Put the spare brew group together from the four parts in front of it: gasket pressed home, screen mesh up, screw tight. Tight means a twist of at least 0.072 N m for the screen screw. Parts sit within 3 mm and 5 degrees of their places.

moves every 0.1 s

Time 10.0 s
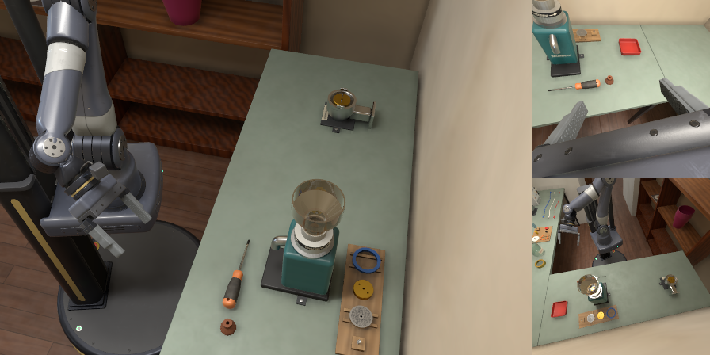C552 R435718379565561455474462411110e399645482

hold
R500498500
R500493500e500493500
R500485499e500484499
R501479499e500479500
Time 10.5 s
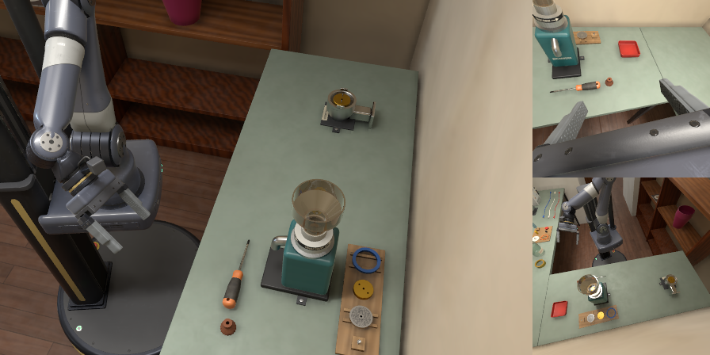C552 R435713379565561455474462411110e399642482

R501475500e500480502
R500475500e500480502
R500478499e500480500
R500481499e500480500
R500481500e500480500
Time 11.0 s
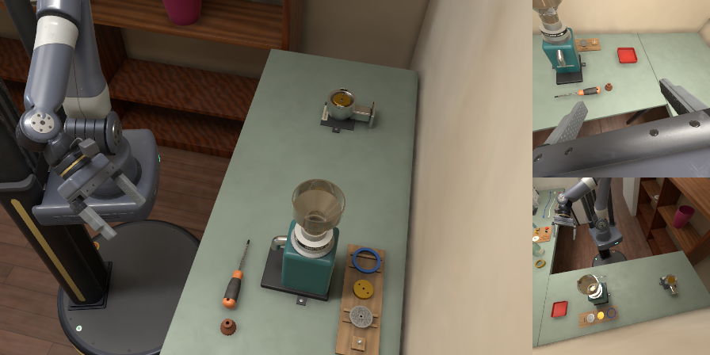C552 R435701379565561455474462411110e399631483

R500480500e500480500
R501480500e500479500
R501480499e500479499
R500479499e500479500
R500481500e500480499
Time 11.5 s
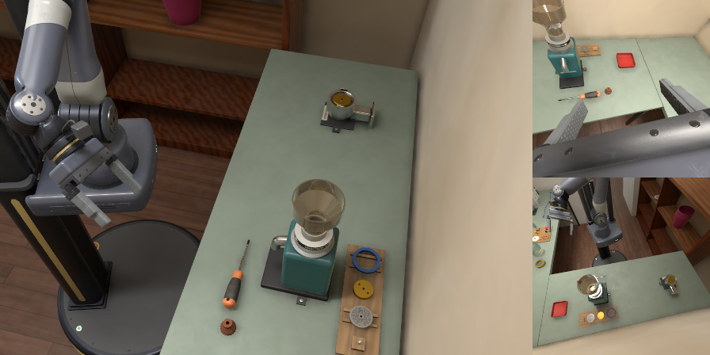C552 R435690379565561455474462411110e399620483

R500486500e500478497
R500493500e500486496
hold
R501500500
hold
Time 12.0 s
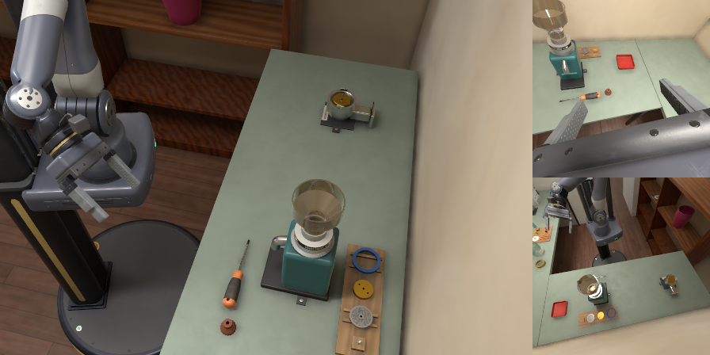C552 R435687379565561455474462411110e399614482

hold
hold
B504498500
B513495500
B525490500
B537486500
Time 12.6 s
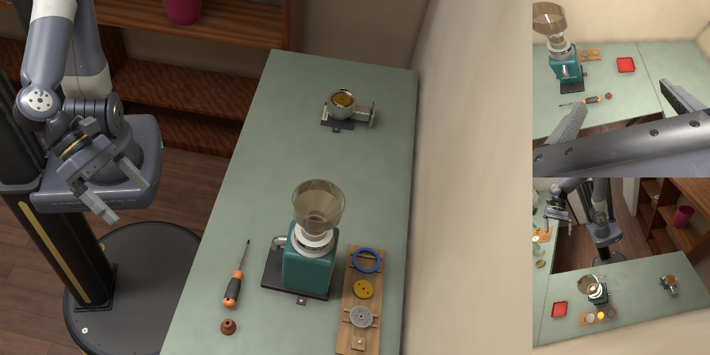C552 R442686377565561455474462411110e404614480

B546483500
B553480500
B556478501
B558478501
R500500499 B558478500
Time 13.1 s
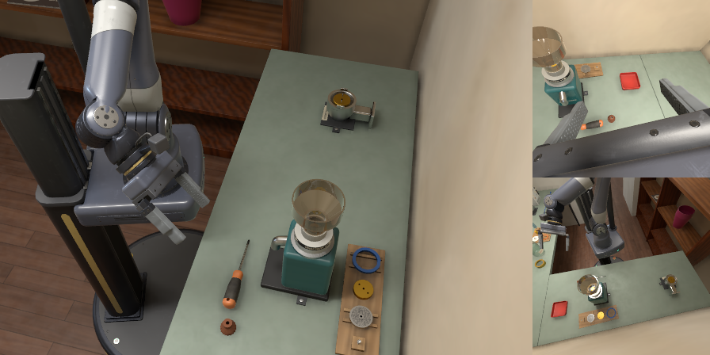C552 R473686367565561455475462411110e434614471

B554479500
B547482500
B539485500
B529489500
B517494500
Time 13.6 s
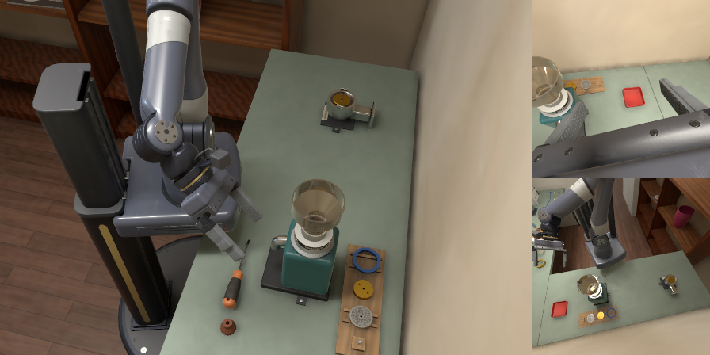C552 R496687360565562455475462411110e458614463

hold
hold
hold
hold
hold
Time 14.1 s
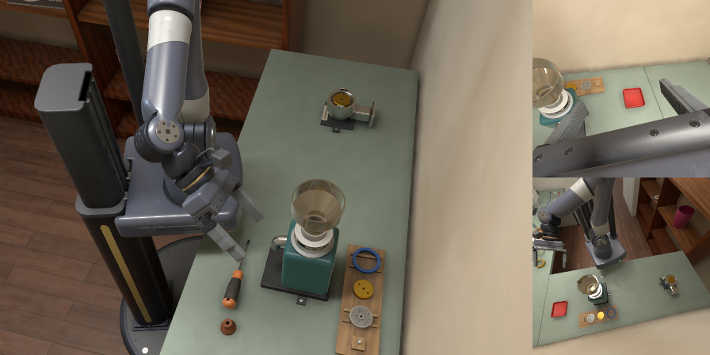C552 R496686360565561455475462411110e460614463

R512503494503499498485
R525505487505499495500
R538507482507499493500
R547508481508500491500
R553507483508502491500
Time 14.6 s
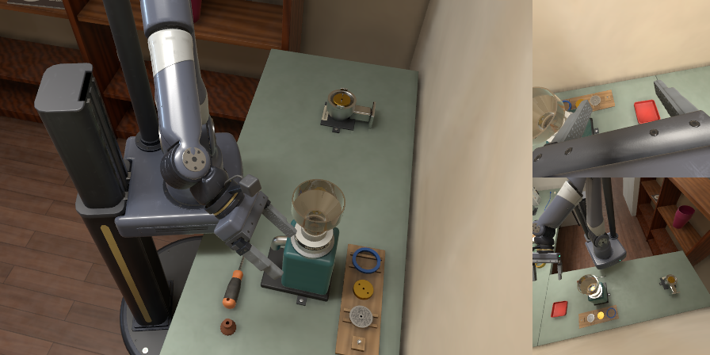C552 R511690354571559462473474408095e457610447

R554506488507505491500
R554504496505507492500
R554502503505508493500
R552499511504509494500
R549498519504510495500
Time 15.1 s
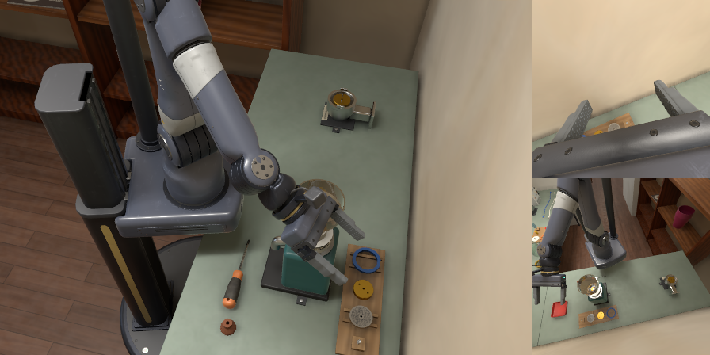C552 R541692353574553459458488410095e460609433

R544497529504511496500
R540496535503511498500
R533497540503510499500
R530498544503510500500
R524501545503510501500
